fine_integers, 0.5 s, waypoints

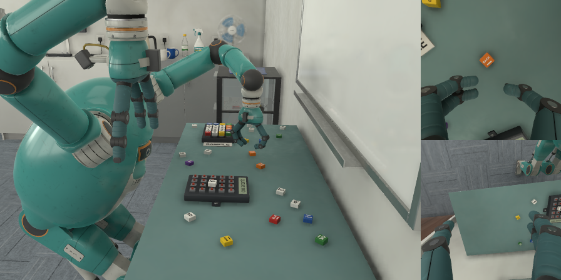R 311 -540 317, 0 0 -100, 0 100 0, 126, tips 0 -75 146, 12 74 147, -12 74 147. L 492 127 45, 0 0 -100, 85 -52 0, 38, tips 0 29 130, 12 -27 130, -12 -27 130. Base. Camera 494 -1075 512, -11 93 -35, 99 12 0
31141,-53970,31693,4,31411,78,12610,0,-7494,14556,1151,7370,14671,-1152,7369,14672,49200,12727,4476,27365,15351,14,3835,0,2853,12991,1151,-2689,13041,-1152,-2696,13041,0,0,0

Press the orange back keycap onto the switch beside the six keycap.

31155,-53977,31685,3,31420,63,12610,0,-7487,14560,1151,7360,14675,-1152,7360,14675,50507,16062,2387,27268,15646,85,3832,0,2845,12993,1152,-2699,13032,-1151,-2706,13032,-2,7,0
